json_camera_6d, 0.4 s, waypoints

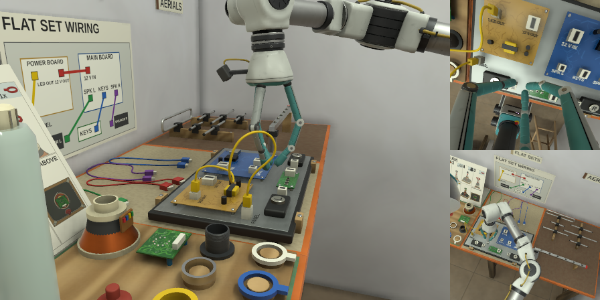R 91 20 685, 7 97 24, 54 -24 81, 16, tips 0 -26 199, 8 4 200, -7 4 199. Base. Camera 1042, 1 -96 -29
{"arm": {"position": [0.091, 0.020, 0.685], "rotation": [-0.840, -0.071, 0.538, 0.539, -0.236, 0.809], "gripper": 0.016, "thumb": [0.000, -0.026, 0.199], "index": [0.008, 0.004, 0.200], "middle": [-0.007, 0.004, 0.199]}, "base": [0.000, 0.000, 0.000]}

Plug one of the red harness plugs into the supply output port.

{"arm": {"position": [0.091, 0.019, 0.685], "rotation": [-0.840, -0.078, 0.537, 0.540, -0.232, 0.809], "gripper": 0.021, "thumb": [0.000, -0.037, 0.199], "index": [0.006, 0.003, 0.200], "middle": [-0.005, 0.003, 0.199]}, "base": [0.000, 0.000, 0.001]}
